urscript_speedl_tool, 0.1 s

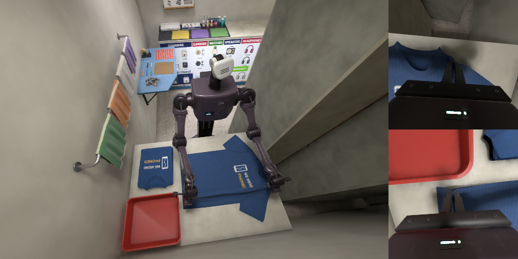R -87 1126 108, -25 97 -7, -12 4 99, 7. L 554 1126 185, 26 97 -1, 11 -4 -99, 7. Base. Camera 1212, -1 85 52, 100 2 0

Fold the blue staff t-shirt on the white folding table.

speedl(in_tool([0.028, -0.015, -0.127, 0.16, 0.02, 0.04]), a=5) # right
rq_move(237) # right
speedl(in_tool([0.039, 0.013, -0.131, -0.20, 0.05, -0.04]), a=5) # left
rq_move(237) # left
set_base([0.000, 0.000, 0.00])
